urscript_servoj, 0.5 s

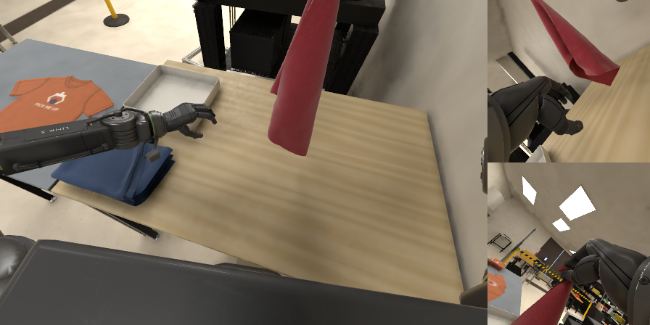R joints 73 35 -30 101 102 -48 -14, 526 -50 556, 31 78 -55, 19 51 84, 0, tips 12 35 105, 19 42 106, 3 40 106, -11 38 102, -23 40 92. L joints 61 74 -87 118 -7 5 78, 483 167 172, 36 -48 -80, -51 62 -59, 44, tips 13 -11 104, 18 -67 105, 3 -68 105, -11 -68 102, -23 -69 92. Torso joints 746. Base. Head 8 58. Camera 122 10 601, 52 7 -85, 14 -99 0
servoj([1.2659, 0.6174, -0.5287, 1.7570, 1.7739, -0.8417, -0.2426]) # right
rq_move(255) # right
set_thumb([0.012, 0.035, 0.105]) # right
set_index([0.019, 0.042, 0.106]) # right
set_middle([0.003, 0.040, 0.106]) # right
set_ring([-0.011, 0.038, 0.102]) # right
set_little([-0.023, 0.040, 0.092]) # right
servoj([1.0718, 1.2975, -1.5138, 2.0579, -0.1260, 0.0932, 1.3623]) # left
rq_move(117) # left
set_thumb([0.013, -0.011, 0.104]) # left
set_index([0.018, -0.067, 0.105]) # left
set_middle([0.003, -0.068, 0.105]) # left
set_ring([-0.011, -0.068, 0.102]) # left
set_little([-0.023, -0.069, 0.092]) # left
set_torso([0.746])
set_base([0.000, 0.000, 0.0000])
set_head([0.1407, 1.0127])

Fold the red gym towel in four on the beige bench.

servoj([1.3018, 0.5084, -0.4824, 1.6048, 2.0060, -1.0545, -0.4516]) # right
set_thumb([0.018, 0.070, 0.082]) # right
set_index([0.015, 0.021, 0.094]) # right
set_middle([0.005, 0.028, 0.098]) # right
servoj([1.0920, 1.2756, -1.4691, 1.8882, -0.1093, 0.4629, 1.3354]) # left
rq_move(116) # left
set_thumb([0.013, -0.011, 0.105]) # left
set_index([0.018, -0.068, 0.105]) # left
set_middle([0.003, -0.067, 0.105]) # left
set_head([0.1437, 1.0125])
